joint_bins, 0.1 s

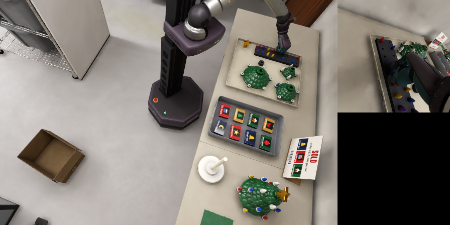R joints -84 70 -23 66 -22 43 100, 362 548 883, 0 0 -100, 99 -12 0, 3, tips 15 33 125, 16 59 126, 6 43 74, -10 41 66, -21 39 60. Torso joints 789. Base. Camera 666 -672 1953, -31 28 -91, 58 81 5

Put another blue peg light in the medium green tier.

132 120 127 137 123 120 123 0 129 132 126 129 124 126 129 128 127 128 128 127 129 128 127 128 128 128 128
